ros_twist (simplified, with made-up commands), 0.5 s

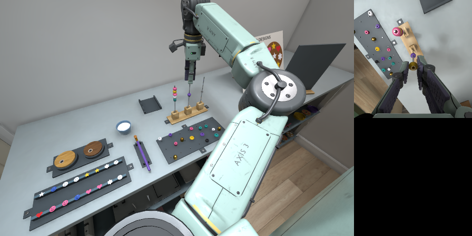R 694 -345 208, 0 -1 -100, 90 -44 0, 17. Base. Head -28 45. Camera 228 -38 524, 63 -33 -71, -46 -89 0

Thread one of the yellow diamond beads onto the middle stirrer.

twist: {linear: {x: 0.000, y: 0.000, z: -0.107}, angular: {x: 0.00, y: 0.00, z: 0.00}}
gripper: {position: 0.011}
cmd_vel: {linear: {x: 0.000, y: 0.000}, angular: {z: 0.000}}
head: {pan: 0.00, tilt: 0.00}
